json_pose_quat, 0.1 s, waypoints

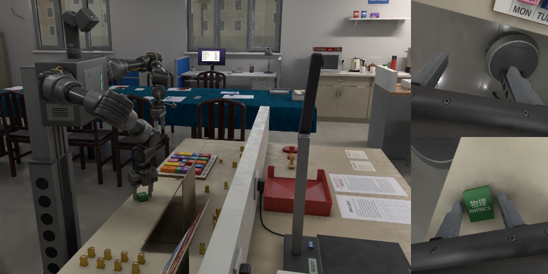R 390 -236 20, -12 19 -97, 85 53 0, 54. L 340 369 144, 1 0 -100, -12 -99 0, 95. Base. Camera 782 -1626 678, -9 96 -28, 100 9 0
{"right": {"position": [0.390, -0.236, 0.020], "rotation": [0.101, -0.480, -0.870, -0.055], "gripper": 0.054}, "left": {"position": [0.340, 0.369, 0.144], "rotation": [0.002, 0.998, -0.062, 0.004], "gripper": 0.095}, "base": [0.000, 0.000, 0.000]}

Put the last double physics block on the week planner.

{"right": {"position": [0.391, -0.236, 0.020], "rotation": [0.100, -0.480, -0.870, -0.055], "gripper": 0.030}, "left": {"position": [0.341, 0.369, 0.144]}, "base": [0.000, 0.000, -0.001]}
